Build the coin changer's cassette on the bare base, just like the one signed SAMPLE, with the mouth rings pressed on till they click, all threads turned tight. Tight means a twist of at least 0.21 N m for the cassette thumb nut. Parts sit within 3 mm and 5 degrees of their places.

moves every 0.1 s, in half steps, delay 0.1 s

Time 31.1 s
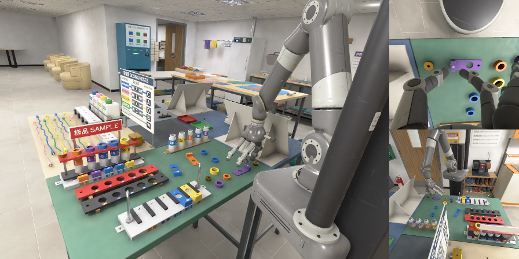C522 R576621467497600497420496441024t500475676i530624657m500523678r470624657e590471413

R500514500
R499528503
R499538503
R500540500t500504500m500495500
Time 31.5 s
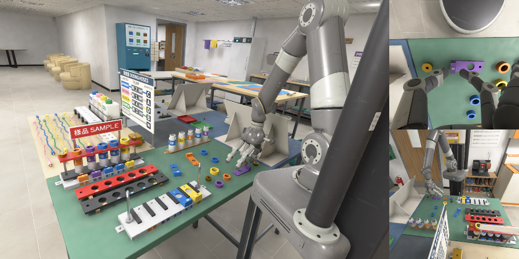C522 R576625468497600497420496441024t500475676i530624657m500523678r470624657e590472416

R500528500t500505500m500494500
R500514500
R500504500t500505500m500494500
Rt500505500m500494500
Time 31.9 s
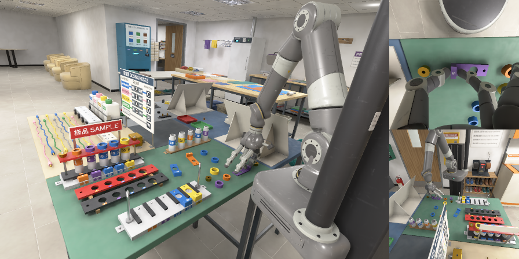C522 R576630468497600497420496441015t500479676i530624657m500517678r470624657e589475421

Rt500505500m500494500
Rt500502499m500496498
R500500500t500505498i500496504m500491496r500496504
R500492500t500508496i500493506m500486493r500493506
R497478499t500509496i500493506m500485493r500493506
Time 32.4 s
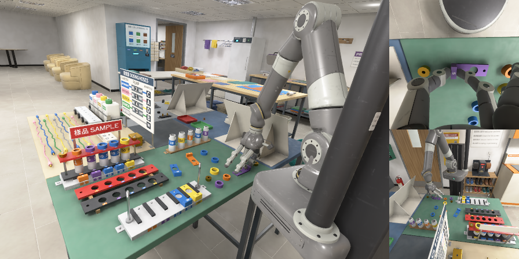C522 R576630468497600497420496441010t500481676i530624657m500514678r470624657e589475421

R482462495500504500500t500510496i500492506r500492506
R463452488500510500500i500492506m500485494r500492506
R436446480499520498500i500492506r500492506
R414448471497526499500i500492505r500492505
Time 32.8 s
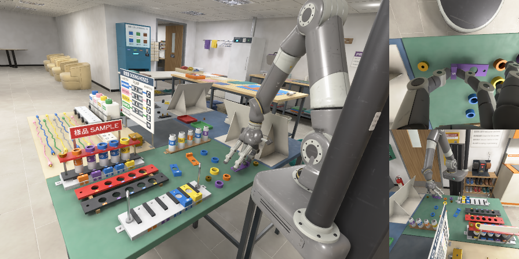C522 R572622467497600498418496444009t500482675i530614665m500514678r470614665e588472414

R399452466497530499500i500492505r500492505
R394458460497532499500i500492505r500492505
R394462455497534499500i500492504r500492504
R394464452497536499500
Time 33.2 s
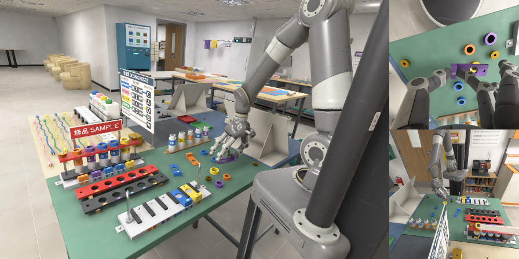C522 R551612459497600498407496464009t500482675i530605672m500514678r470605672e583468403

R395468447496536501500
R398472443497536502500i500495502r500495502
R402474438497536502500
R404476434497538502500
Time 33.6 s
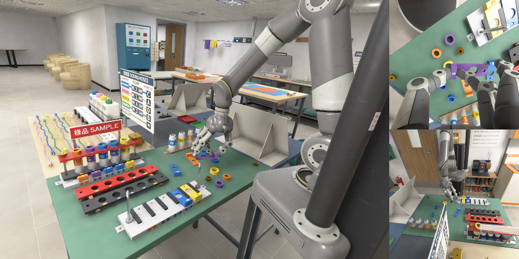C522 R527604447497600497400497491009t500482675i530598675m500514678r470598675e578467396

R405480429496538501500
R409484424496538501500
R417490418497540502500
R421494413498540504500
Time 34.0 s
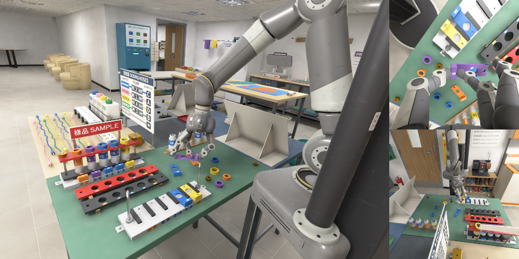C522 R506600431496600496402497521009t500482675i530595676m500514678r470595676e573468393

R428500406498540504500
R435506402497540502500
R448516395497540502500
R457526394498538504500
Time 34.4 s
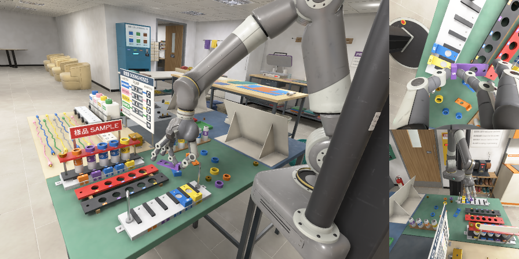C522 R490600410494600496413496550009t500482675i530595676m500514678r470595676e567469388

R470542393498536504500e466510467
R483556401497532502500e461512466
R493562423498522504500e459516477
R500562450499514503500
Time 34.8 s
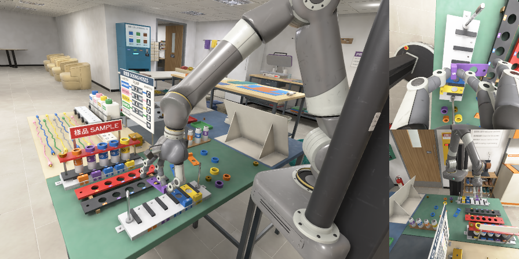C522 R483609386491600497430496572009t500482675i530595676m500514678r470595676e559471381

R504554473498508501500
R502542489
R502526499
R503512501
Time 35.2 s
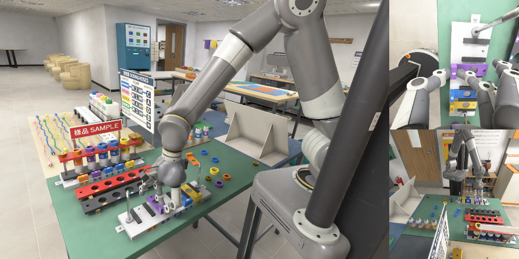C522 R483621379491600497436496577009t500482675i530595676m500514678r470595676e551475379

R500504500
hold
hold
hold
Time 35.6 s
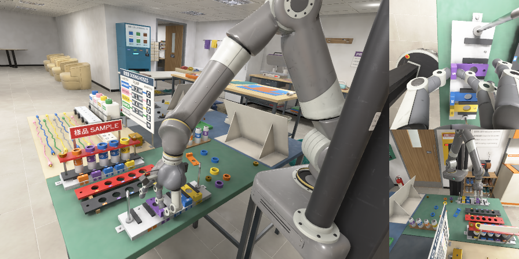C522 R483623379490599497436496576009t500482675i530595676m500514678r470595676e550475380

hold
R501500502
R499500503499500498500
R499502503498502497500
R498506501
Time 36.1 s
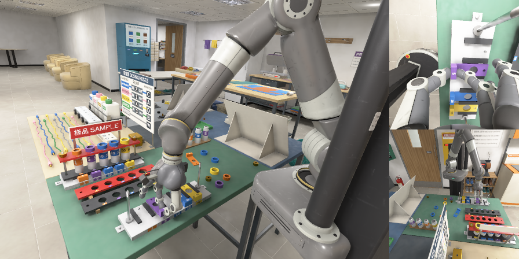C522 R483623379491600496436497577009t500482675i530595676m500514678r470595676e549476380

R501506502
R504504502
R501502502504500495500
R497502499508500490500
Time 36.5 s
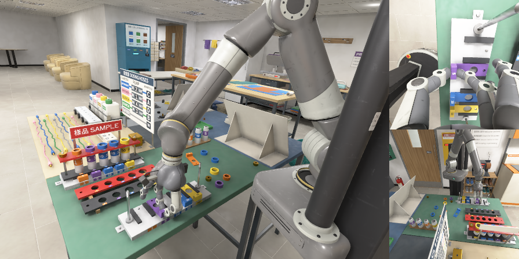C522 R483624380492600496436498577009t500482675i530595676m500514678r470595676e548476380

R495506496509500489500
R498510497507500493500
R499510498505500497500
R499506498
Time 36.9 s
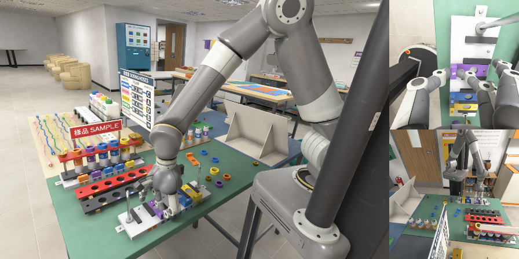C522 R483626379499600502436498577009t500482675i530595676m500514678r470595676e545478376

hold
R500502500
hold
Rt500509497m500486495
R500500500t500504499m500493498
R500498500t500499500m500501500
Rt500498500m500502500
R500496500t500497500m500503500
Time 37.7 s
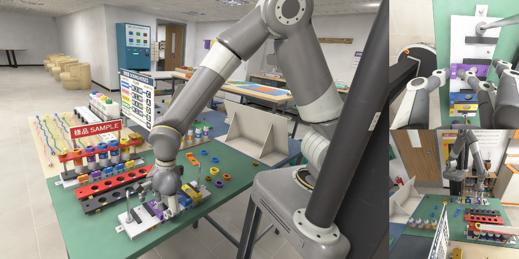C522 R482626379499600503436497577011t500480676i530595676m500515678r470595676e544479376

R500490500t500496500m500503500
R500480500t500499500i500509496r500509496
R502470511t500496500i500516491m500506500r500516491
R504462528500504500500t500498500i500517490r500517490
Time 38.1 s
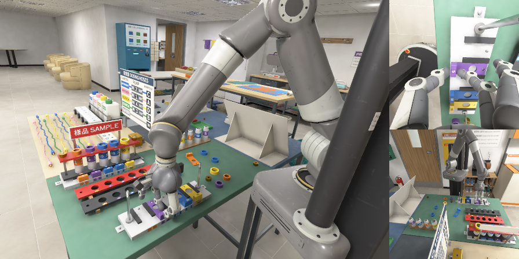C522 R482622380499600503436497577018t500477676i530602673m500519678r470602673e547477376

R508464555500510500500t500498500i500516489r500516489
R510470584500514500500i500513491r500513491
R513480607500518500500t500499500i500510493r500510493
R513486618500520500500i500507494r500507494
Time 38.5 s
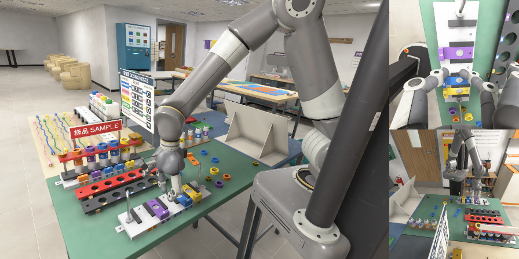C522 R484616394499600503443497582024t500475676i530619662m500523678r470619662e551475380

R514492620500520500500
R516496619500520500500
R515500617503520501500i500503497r500503497
R515504617503520501500i500503497r500503497
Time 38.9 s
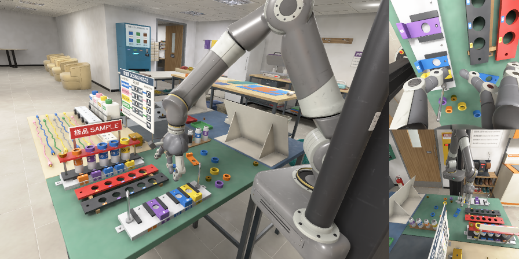C522 R487614421499600503456497590025t500475676i530619662m500523678r470619662e552475389

R512512602501516502500i500503497r500503497
R510516584501514502500
R508520559502510499500i500503497r500507494
R505522533502506499500i500503497r500507494
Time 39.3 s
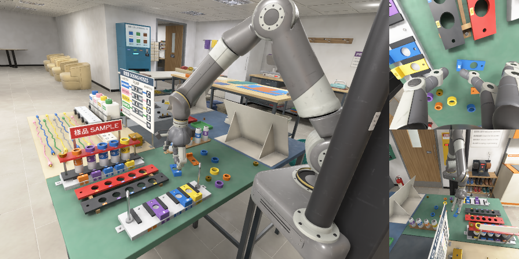C522 R489617442499600503467497594025t500475676i530617663m500523678r470618663e549479398

R502518513i500504497r500508493
R501512504i500505496r500503497
R500506500501500502500
Ri500505496
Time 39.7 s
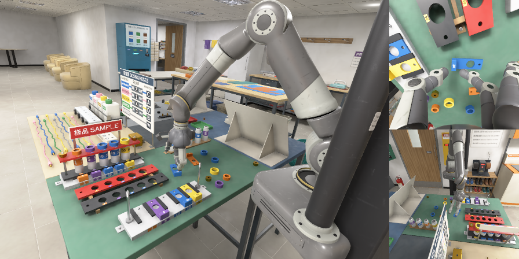C522 R490621445499600504469496595025t500475676i530620661m500523678r470625657e547482401

Ri500505496
hold
hold
R500514500i500502498
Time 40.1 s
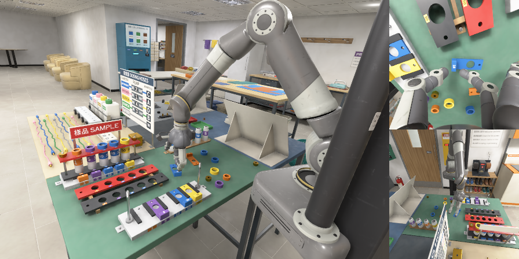C522 R490621445499600504469496595025t500475676i530623659m500523678r470625657e547481401

R499528503
R499538503
R498540501t500505500i500502498m500495500
R500528500t500506500m500494500
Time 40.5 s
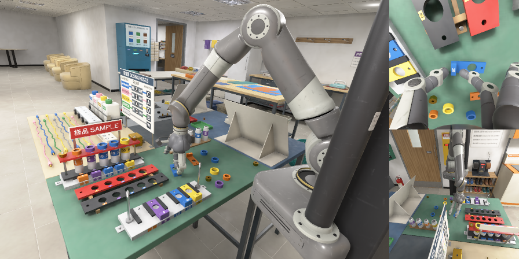C522 R490627445499600504469496595025t500475676i530623659m500523678r470625657e544484403

R500514500
Rt500506500m500494500
Rt500506500m500494500
Rt500506500m500494500
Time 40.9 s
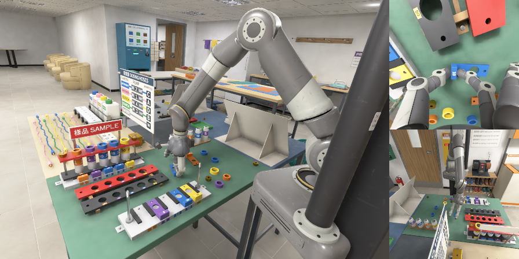C522 R489630445499600504469496595012t500481676i530622660m500516679r470625657e542486404

Rt500503498i500502498m500495497r500499501
R501500502t500506497i500499501m500489495r500493506
R500490500t500509495i500495504m500484492
R500478493500498500500i500492506m500485494r500492506
R502470470498494501500t500510496i500491507m500485494r500492506
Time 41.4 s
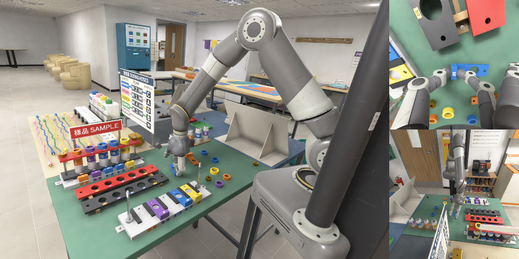C522 R489629445499600504469496595009t500483676i530620661m500515678r470620661e543486404

R503466443499490503500i500492506r500492506
R505464413499484503500i500492505r500492505
R505466391498480504500i500496502r500492505
R506472381496478505500i500497502r500492505
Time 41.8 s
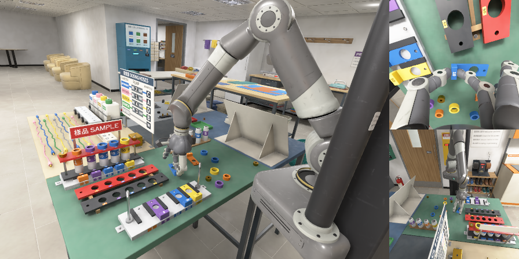C522 R490622433497600503462496592009t500483675i530609669m500515678r470611668e549479397

R506478379496476505500i500494503r500492505
R506484379495476503500r500492505
R506490381495478503500
R503502400495482503500i500496502r500496502
